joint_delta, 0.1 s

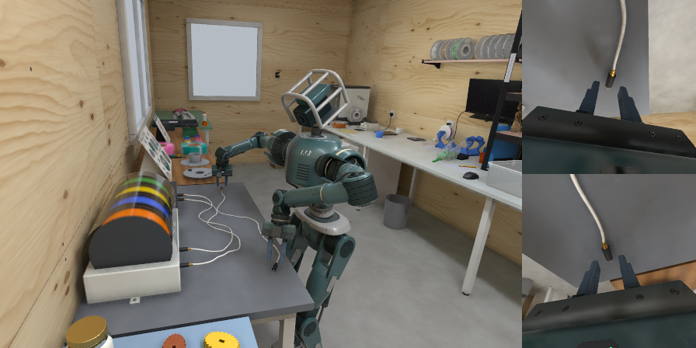R joints 110 107 -119 126 -117 99 -48, 244 -514 41, -13 -35 -93, 93 -36 0, 33. L joints 108 53 -125 134 -115 80 -53, 374 255 41, 27 26 -93, -69 72 0, 33. Torso joints 439. Base. Camera 914 1056 664, -48 -82 -31, -87 50 3

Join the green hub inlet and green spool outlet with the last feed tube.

R481490475492485462516500 L471493489490466485513500 B500500500
